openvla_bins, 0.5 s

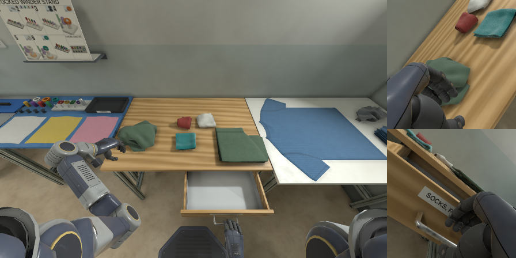R 158 486 677, 1 11 99, 1 -99 11, 28, tips 15 26 124, 21 68 125, 4 68 125, -12 69 122, -28 71 109. L -365 125 677, 4 59 80, -42 74 -52, 30, tips 14 -25 124, 21 -69 125, 4 -69 125, -13 -70 122, -28 -72 109. Base. Head 0 49. Camera 887, 0 -66 -75

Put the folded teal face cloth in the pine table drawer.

127 126 117 128 128 128 73 128 128 128 128 128 128 128 128 128 128 128 128 128 128 128 128 128 128 128 128 128 79 128 128 128 128 128 128 128 128 128 128 128 128 128 128 128 128 128 128 128 128
